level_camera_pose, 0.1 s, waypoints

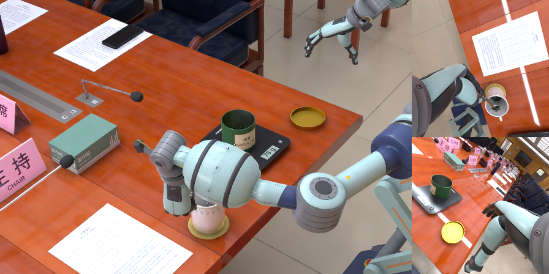R 309 1076 1661, 1 100 0, -92 1 40, 96, tips 15 -21 117, 21 115 119, 4 116 120, -13 115 117. L -93 1097 1137, 30 64 71, 19 -76 62, 0, tips 16 -41 123, 17 -53 125, 7 -45 63, -10 -44 56. Camera 2041, -3 63 78, 100 5 0
R577769665501600500408501540096t500500500i500500500m500500500r500500500 L477774534530564571519424562000t500500500i500500500m500500500r500500500

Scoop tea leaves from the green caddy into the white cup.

Rt500499500r500499501 L477772537526576559528435571000t504482492i502518492m500501500
